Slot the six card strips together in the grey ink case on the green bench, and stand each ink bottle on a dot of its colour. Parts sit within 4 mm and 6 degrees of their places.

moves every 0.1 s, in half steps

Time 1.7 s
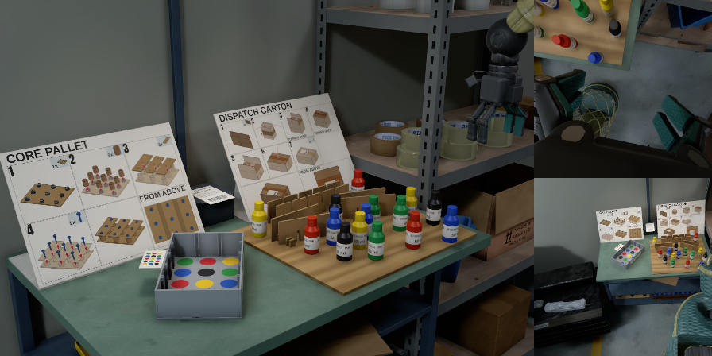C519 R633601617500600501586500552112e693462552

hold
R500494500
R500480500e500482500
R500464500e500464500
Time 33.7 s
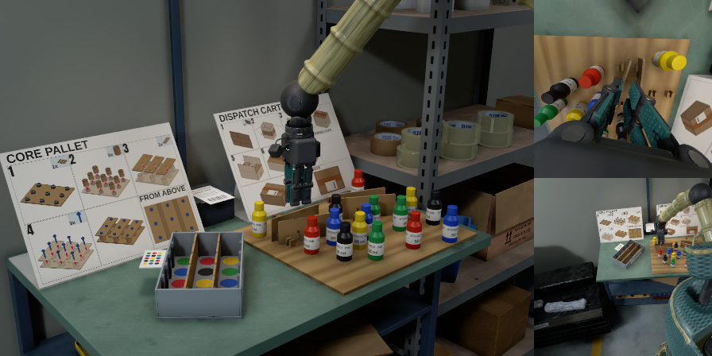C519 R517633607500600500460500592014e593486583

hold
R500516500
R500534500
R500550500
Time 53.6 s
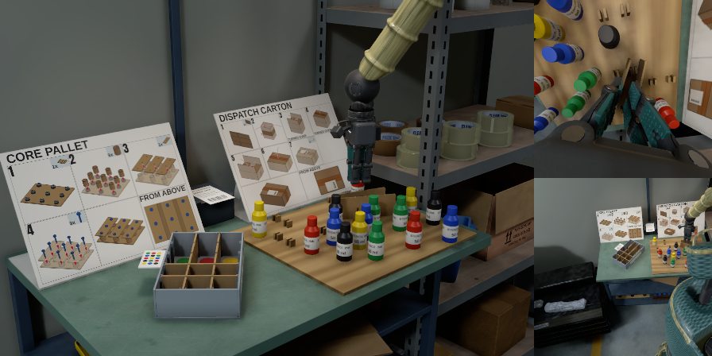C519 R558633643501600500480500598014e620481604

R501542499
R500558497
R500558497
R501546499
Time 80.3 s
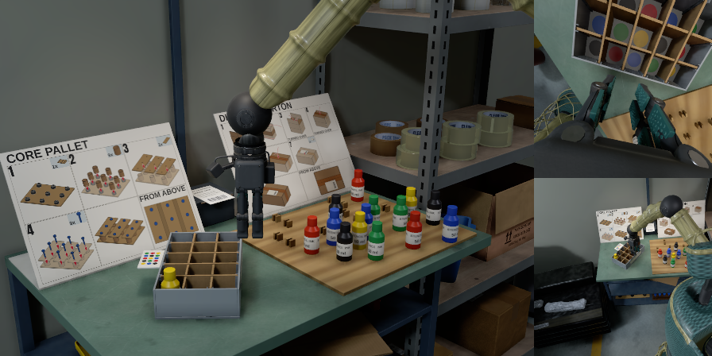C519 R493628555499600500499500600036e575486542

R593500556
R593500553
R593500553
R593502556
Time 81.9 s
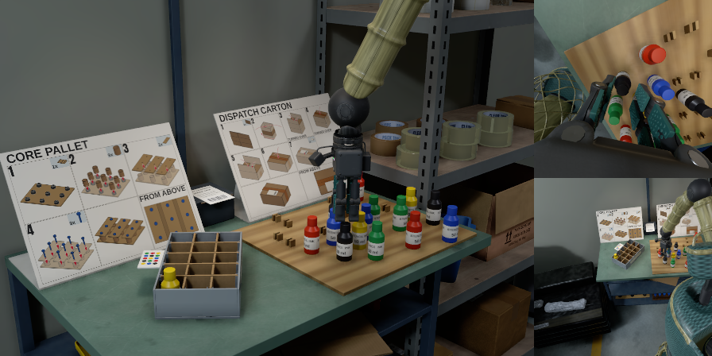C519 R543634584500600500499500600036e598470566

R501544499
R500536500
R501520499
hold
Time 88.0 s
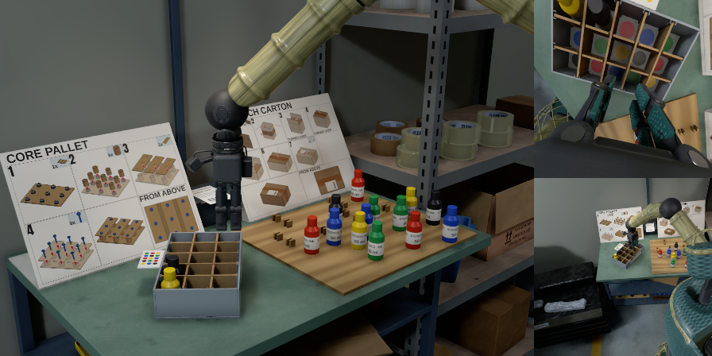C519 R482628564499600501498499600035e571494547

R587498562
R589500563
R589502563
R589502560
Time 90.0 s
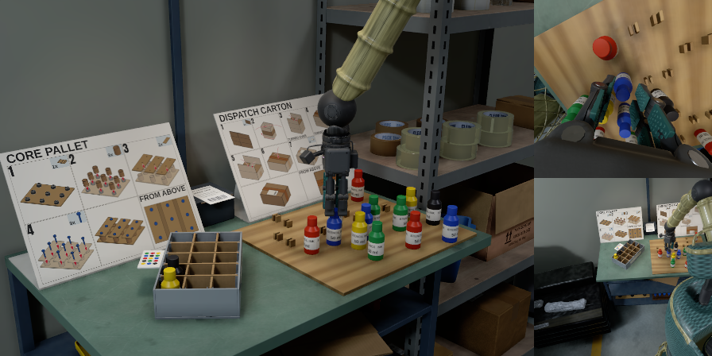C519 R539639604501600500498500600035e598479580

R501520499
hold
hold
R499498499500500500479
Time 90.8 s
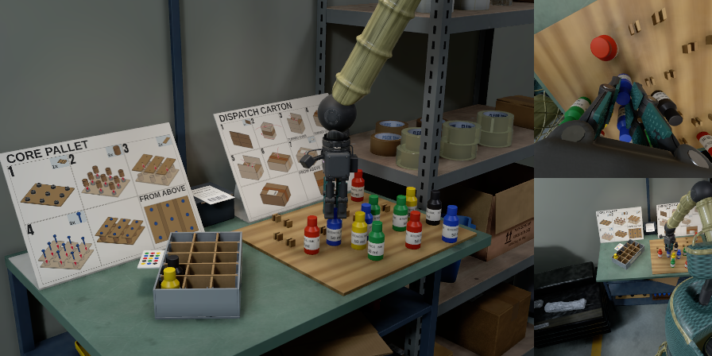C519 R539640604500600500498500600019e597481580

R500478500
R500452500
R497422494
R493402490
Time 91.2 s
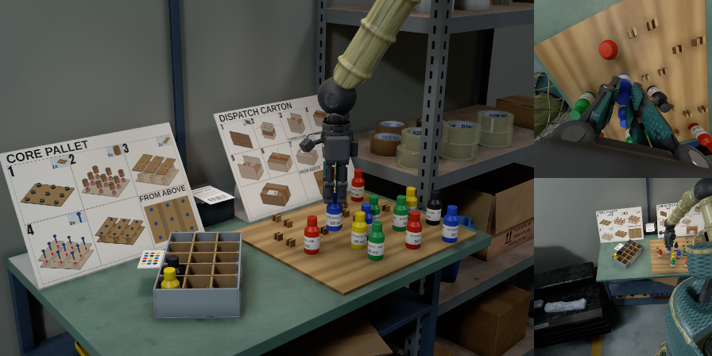C519 R538628603500600500498500600019e601474578

R482398481
R469410469
R453432454
R438456440
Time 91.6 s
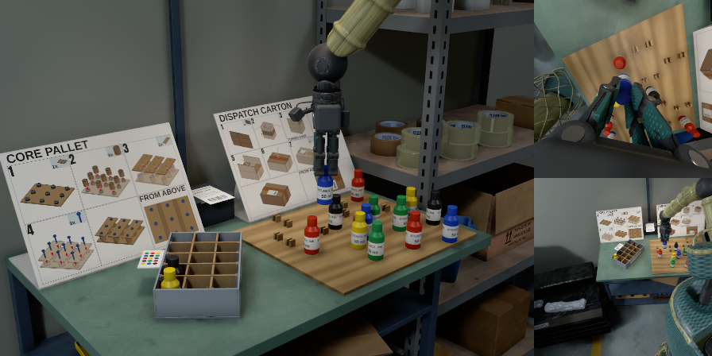C519 R532611597500600500498500600019e607465570

R428482430
R425500425
R424512424
R424514424
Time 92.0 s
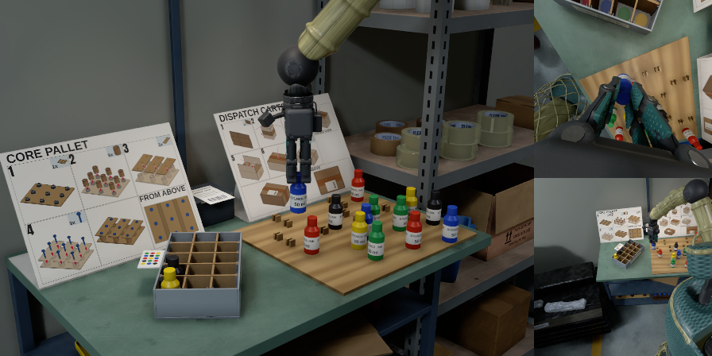C519 R514610580501600500498500600019e597468559

R424514424
R424512424
R424514424
R424514424
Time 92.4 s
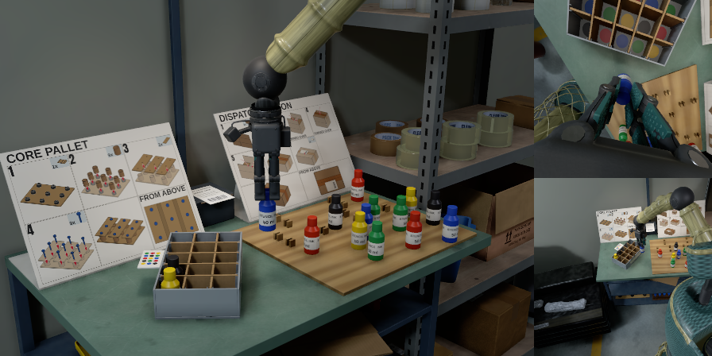C519 R497613563501600500499500600019e586475549

R425514425
R424514424
R425516422
R425516425
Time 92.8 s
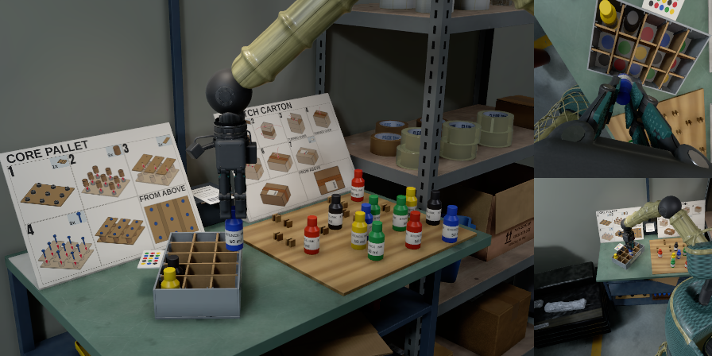C519 R481617546501600500499500600019e575485538

R425518425
R428518428
R444520443
R462518462
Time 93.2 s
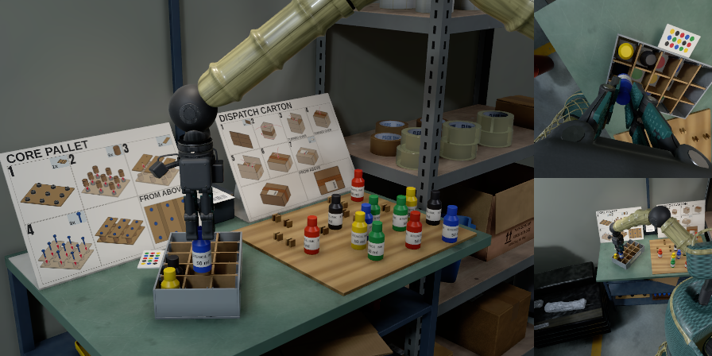C519 R467621533501600500499500600019e567497529

R482510481
hold
hold
R500498500
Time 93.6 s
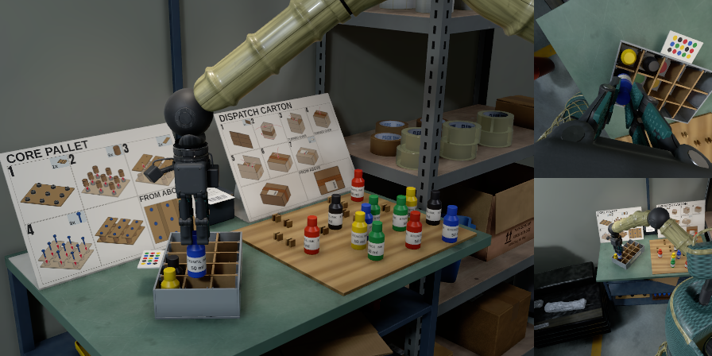C519 R465622531500600500499500600019e565499528

hold
R500506500
R501520499
R501540499
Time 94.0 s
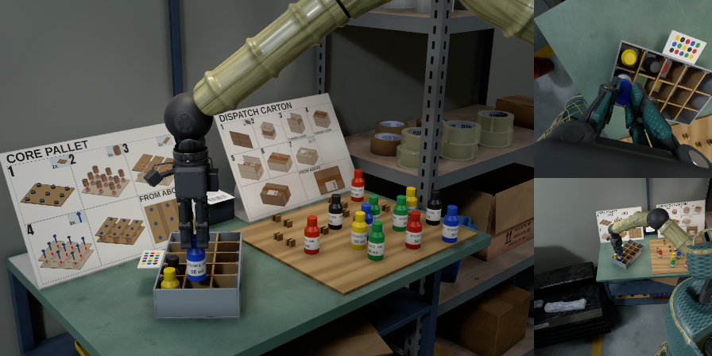C519 R465625531500600500499500600019e565500528

R500558500
R500562500
R500554500
R503542500
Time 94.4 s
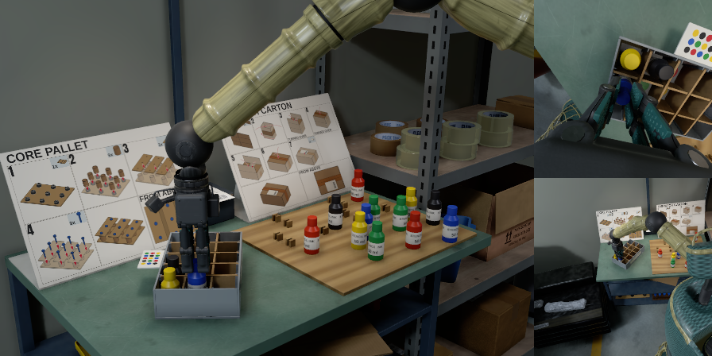C519 R465637531501600500499500600019e561508528

R501528499
R501518499500500503516
hold
R501500499500500500500
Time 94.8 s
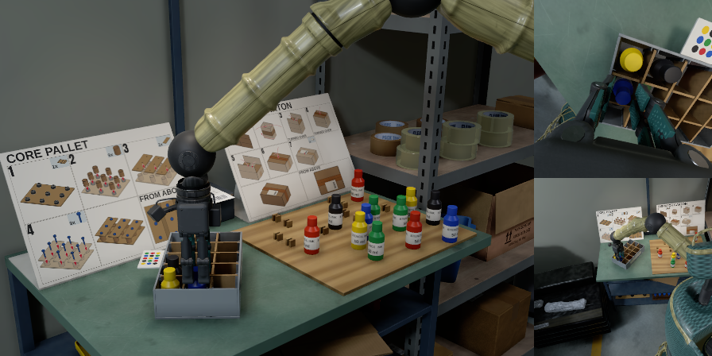C519 R465641531499600500499500600035e560510528

hold
hold
hold
R500476500
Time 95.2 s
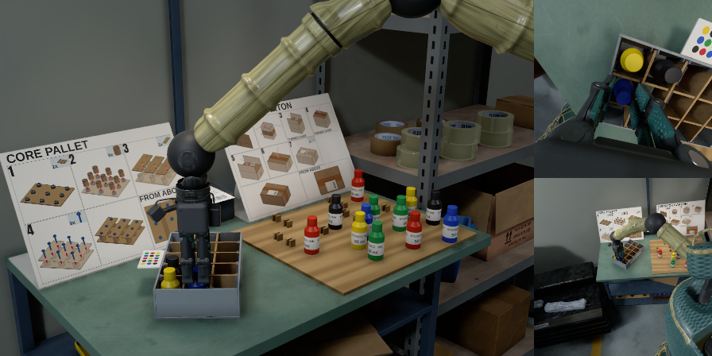C519 R465641531500600500499500600035e560510528

R503454503
R519446521
R540454540
R558466562
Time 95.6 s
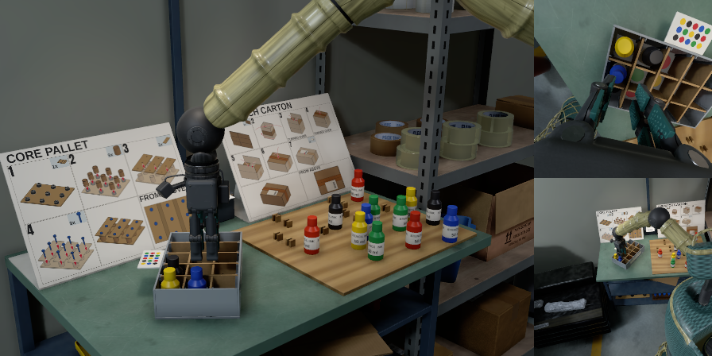C519 R471630537499600500499500600035e564501531

R572480575
R578488581
R577492579
R577496579
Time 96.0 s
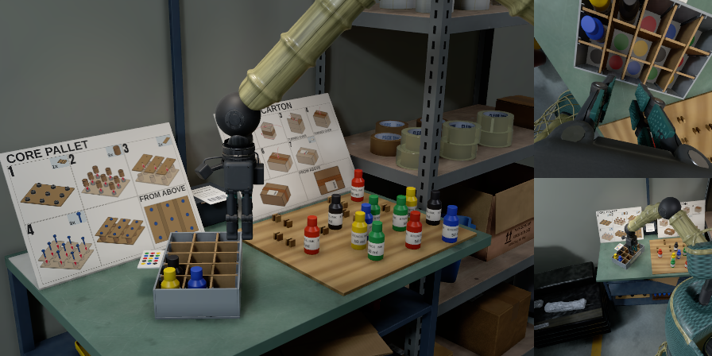C519 R487628554499600500498500600035e573489542

R577500582
R577502582
R578500581
R578502581
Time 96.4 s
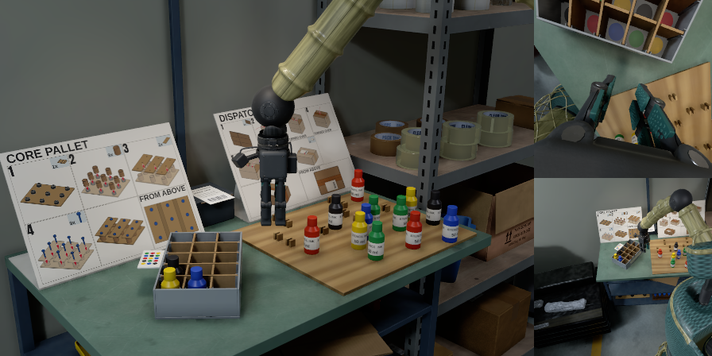C519 R504628572499600500498500600035e581482554

R577502579
R577506579
R572506575
R559510560
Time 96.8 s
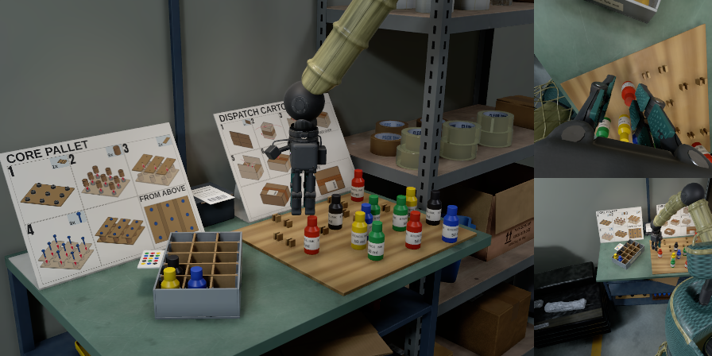C519 R521630588499600499498501600035e590478566

R541512541
R522508520
hold
hold
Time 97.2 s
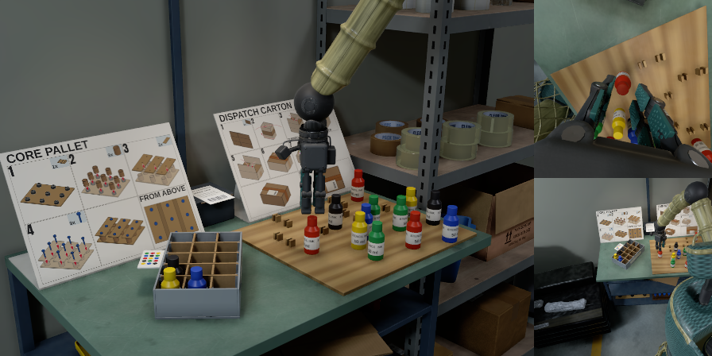C519 R525631592500600500498500600035e593478571

hold
R500518500
R500536500501500499500
R500542500
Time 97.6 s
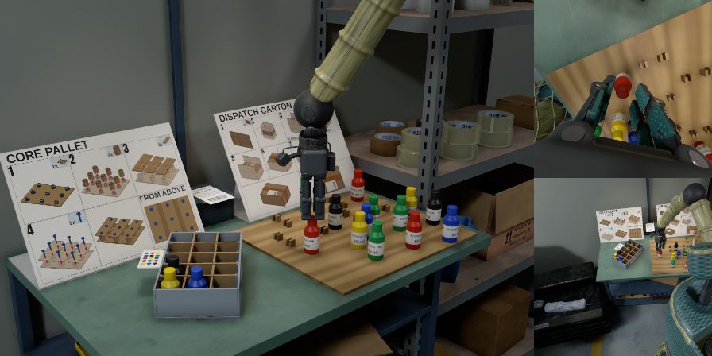C519 R525636592500600500498500600035e591480571

R501536499
R501520499
hold
hold
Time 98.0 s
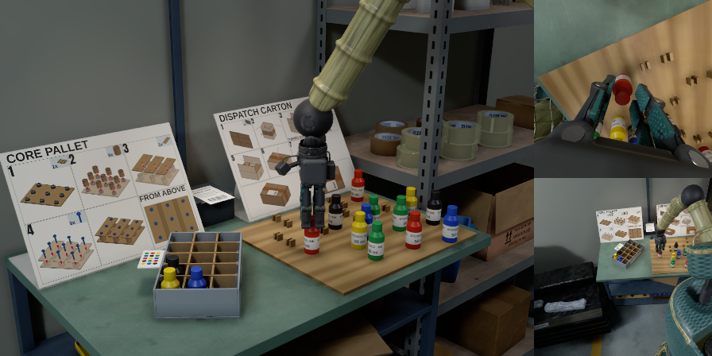C519 R525640592500600500498500600035e588483571

R501498499500500500479
hold
hold
R500500500
R499496499
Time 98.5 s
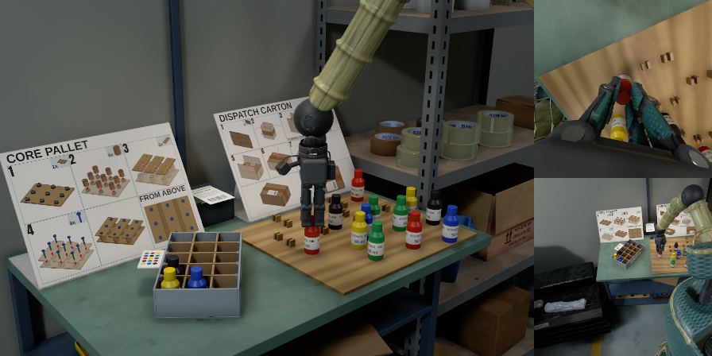C519 R525640592500600500498500600019e588483571

R499478499
R497456497
R484442491
R464438483
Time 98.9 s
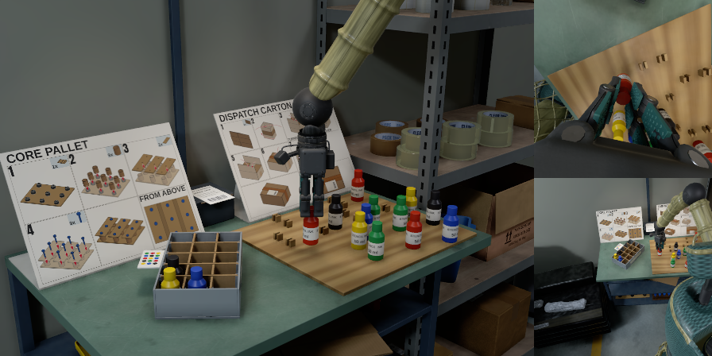C519 R523632592500600500498500600019e591479569

R437450468
R416464458
R405476453
R401482451
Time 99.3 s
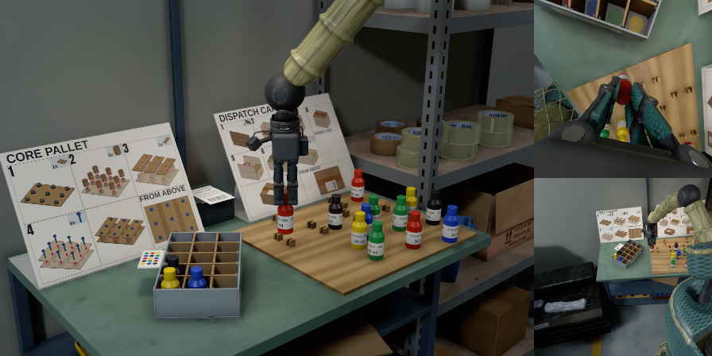C519 R507623584501600500498500600019e586480561

R402488453
R402490453
R402494453
R402494450
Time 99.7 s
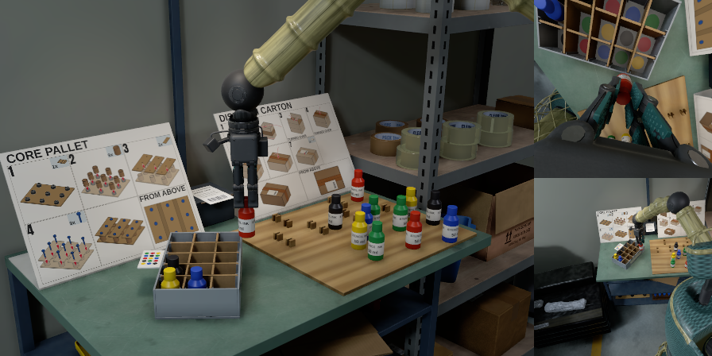C519 R485621574501600500499500600019e576489554

R403496451
R403496451
R403500451
R408502455
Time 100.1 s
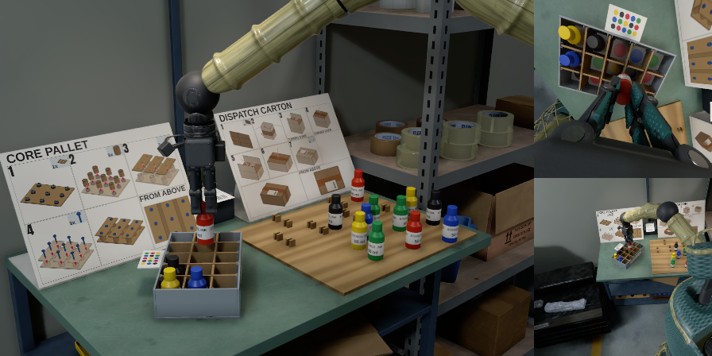C519 R464620563501600500499500600019e566503546

R425506463
R448508474
R475506488
hold
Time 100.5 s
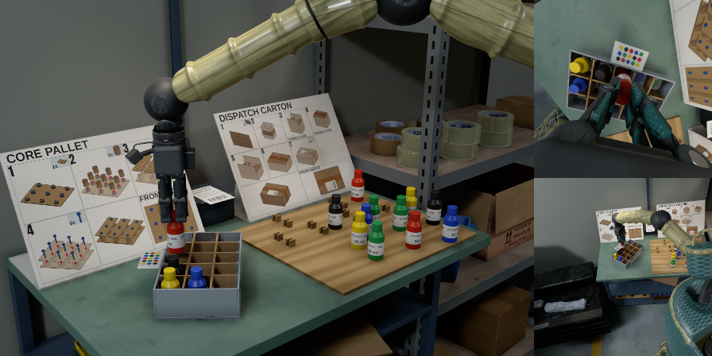C519 R452621557501600501499499600019e560515542

hold
R501498499
hold
hold
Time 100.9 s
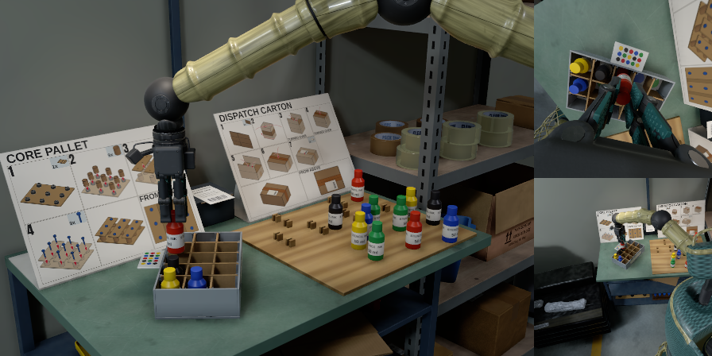C519 R452621557500600500499500600019e560515542

R501514499
R501532499
R500552497
R499560499
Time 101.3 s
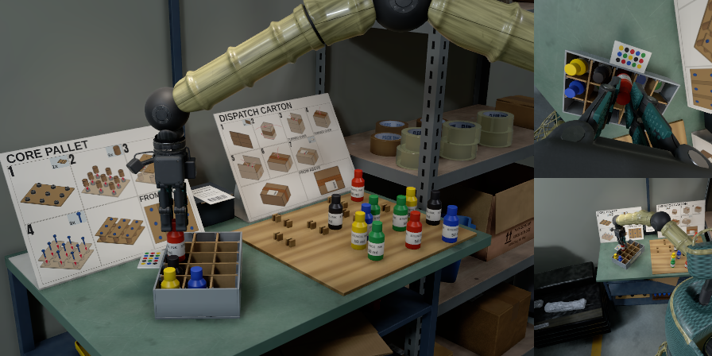C519 R452628557501600500499500600019e558518542

R501560499
R500550500501500501500
R501536499
R501524499501500501516
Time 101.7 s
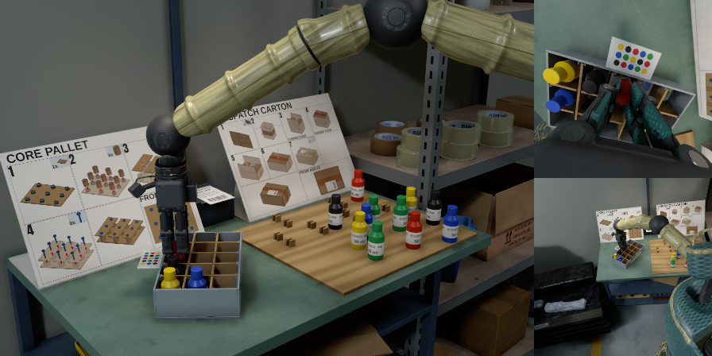C519 R452639557500600501499499600019e556525542

R501512501
hold
hold
hold
hold
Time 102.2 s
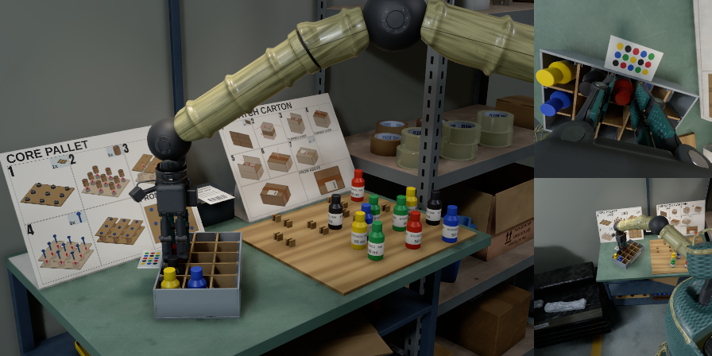C519 R452641557500600501499499600035e556526542

R501478499
R503458500
R520448505
R543454510
